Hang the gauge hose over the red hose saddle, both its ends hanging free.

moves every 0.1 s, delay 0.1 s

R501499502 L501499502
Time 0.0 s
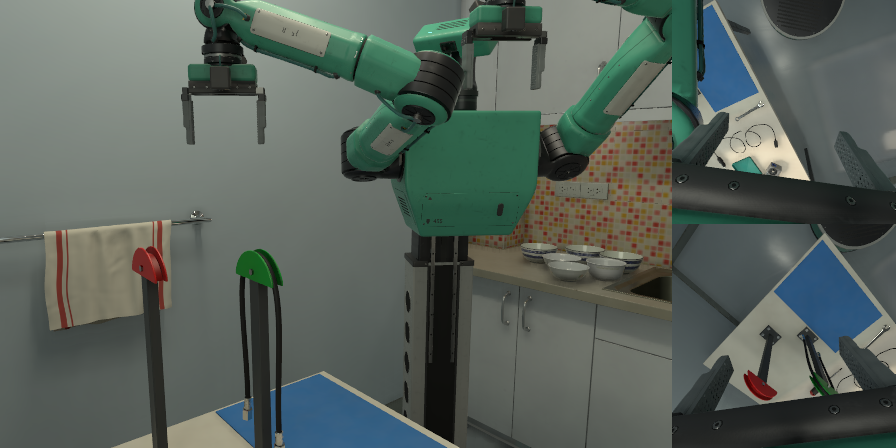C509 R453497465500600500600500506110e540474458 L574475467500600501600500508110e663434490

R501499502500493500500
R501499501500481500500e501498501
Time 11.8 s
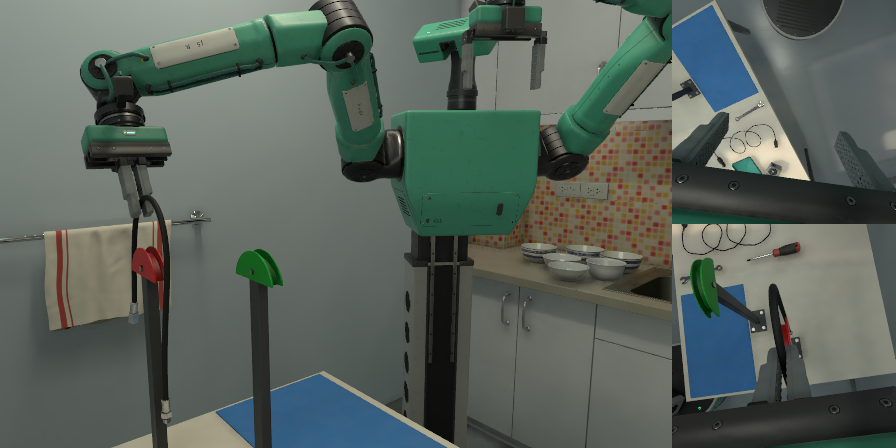C509 R432523421530588464422500437006e503451468 L574475467500600501600500508110e663434490

hold
hold
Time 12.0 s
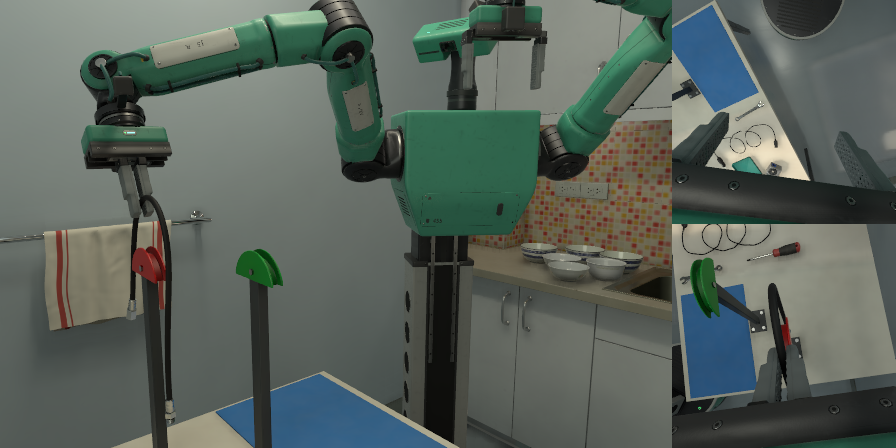C509 R432523421530588464422500437006e503451468 L574475467500600501600500508110e663434490

hold
hold
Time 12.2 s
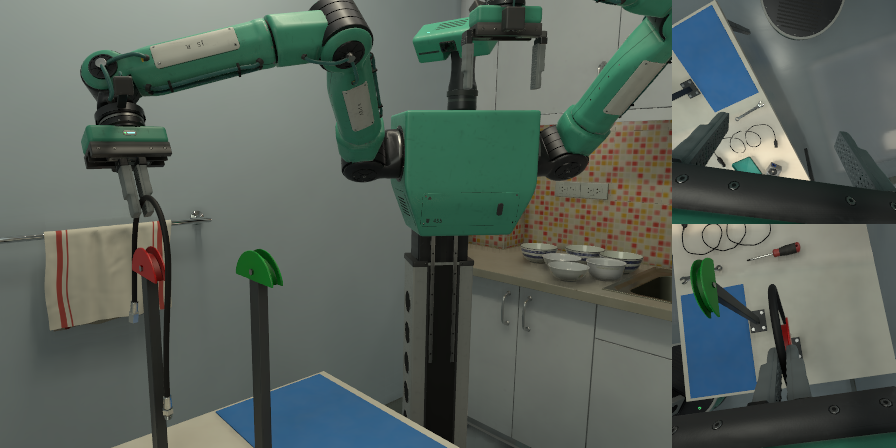C509 R432523421530588464422500437006e503451468 L574475467500600501600500508110e663434490

hold
hold
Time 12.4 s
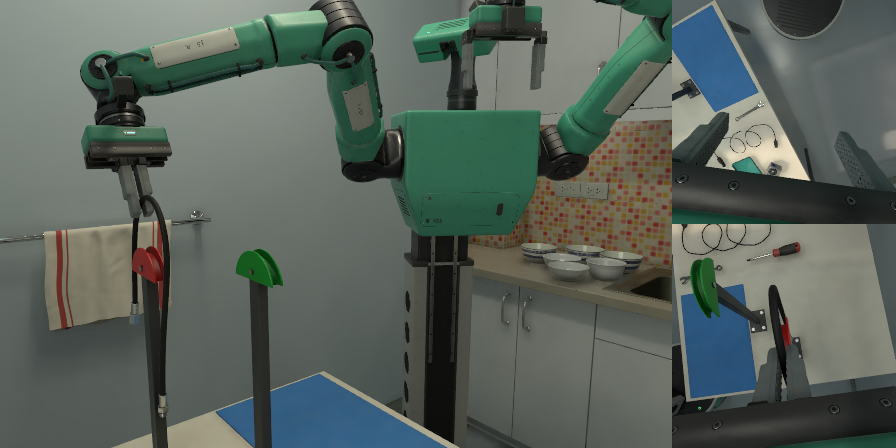C509 R432523421530588464422500437006e503451468 L574475467500600501600500508110e663434490

hold
hold
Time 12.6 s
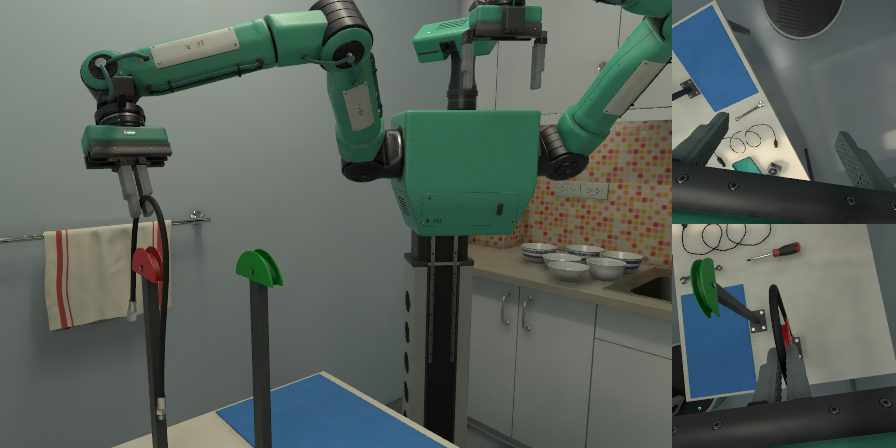C509 R432523421530588464422500437006e503451468 L574475467500600501600500508110e663434490

hold
hold
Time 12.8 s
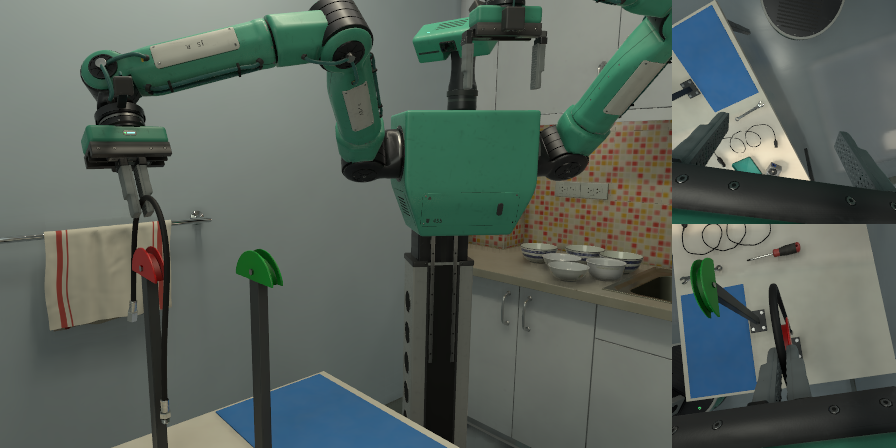C509 R432523421530588464422500437006e503451468 L574475467500600501600500508110e663434490

R498500504498500499500
R494502508496500498500
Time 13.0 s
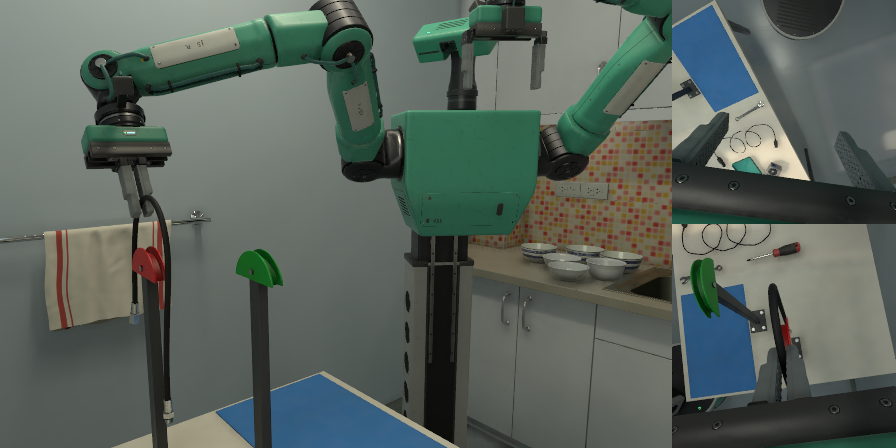C509 R432523421530588463422500437006e503451468 L574475467500600501600500508110e663434490

R490506512493500496500
R489509515492500494500
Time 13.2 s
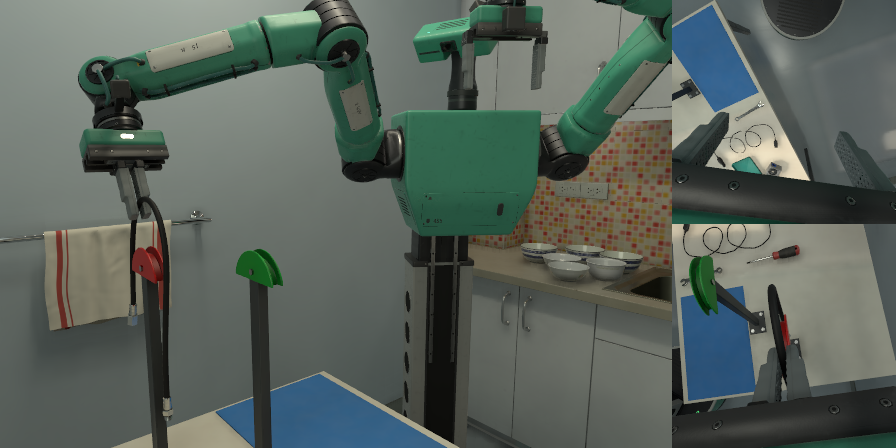C509 R430524422532586460422500437006e501450468 L575475467500600501600500508110e663434490

R489513515491500492500
R490516515490500492500
